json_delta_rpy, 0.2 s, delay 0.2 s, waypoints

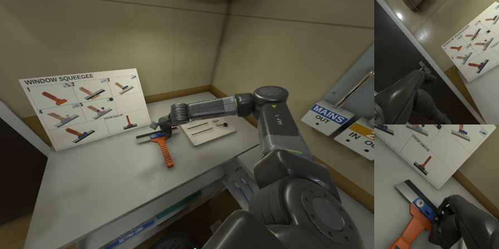R 529 -278 813, 0 0 -100, 100 -4 0, 12, tips 17 27 107, 18 65 108, 6 44 67, -10 41 60, -21 40 54. L 529 271 960, 53 -4 -85, -85 7 -53, 96, tips 15 12 123, 21 -106 124, 4 -106 125, -13 -107 122, -28 -104 102. Base. Head -39 36. Camera 125 -55 1300, 55 -50 -67, -62 -78 8

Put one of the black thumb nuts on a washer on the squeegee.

{"right": {"position": {"x": 0.0, "y": 0.0, "z": 15.0}, "rotation": {"roll": 0.0, "pitch": 0.4, "yaw": -0.8}, "grip": 0.20, "thumb": {"thumb_x": -1.0, "thumb_y": -3.5, "thumb_z": 0.0}, "index": {"index_x": -1.0, "index_y": 6.4, "index_z": -0.1}, "middle": {"middle_x": 0.0, "middle_y": -0.2, "middle_z": 7.4}, "ring": {"ring_x": 0.1, "ring_y": 0.0, "ring_z": 4.9}, "little": {"little_x": -0.3, "little_y": -0.1, "little_z": 4.6}}, "left": {"position": {"x": 0.1, "y": -0.2, "z": 0.6}, "rotation": {"roll": -0.6, "pitch": -0.4, "yaw": -0.1}, "thumb": {"thumb_x": 0.0, "thumb_y": -0.1, "thumb_z": 0.0}, "index": {"index_x": 0.0, "index_y": 0.1, "index_z": 0.0}, "middle": {"middle_x": 0.0, "middle_y": 0.1, "middle_z": 0.0}}, "base": {"forward": 0.2, "left": 0.2, "turn_left": 0.0}}
